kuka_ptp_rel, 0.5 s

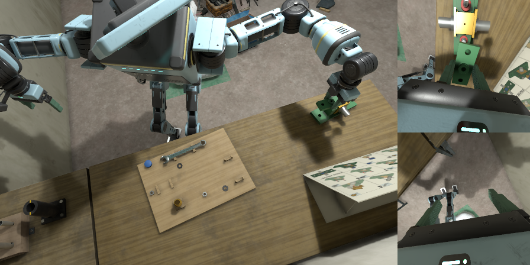R joints 139 77 -80 126 113 -111 54, 353 -355 247, 0 0 -100, 0 -100 0, 110. L joints 109 126 -79 91 96 -92 82, 139 737 140, 1 0 -100, 90 44 1, 40. Torso joints 383. Base. Camera 705 358 973, -40 -14 -91, -16 98 -8

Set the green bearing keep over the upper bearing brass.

R: PTP_REL {A1 0.15, A2 -0.01, A3 0.12, A4 -0.12, A5 0.12, A6 -0.16, A7 -0.04}
L: PTP_REL {A1 0.34, A2 -2.68, A3 -2.30, A4 -17.30, A5 -0.74, A6 0.45, A7 -6.88}
L: GRIP(30.5)
SET_torso({t1 -1.2})
